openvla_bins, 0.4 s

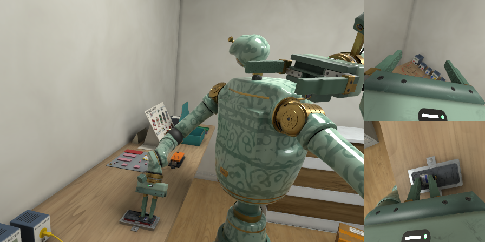R -130 351 922, -17 97 -17, -97 -13 21, 21. L 143 -70 374, -94 9 -32, -33 -40 86, 110. Base. Camera 608, 6 -97 -24

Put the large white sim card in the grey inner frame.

128 104 130 127 146 132 48 128 128 128 128 128 128 255 128 128 128
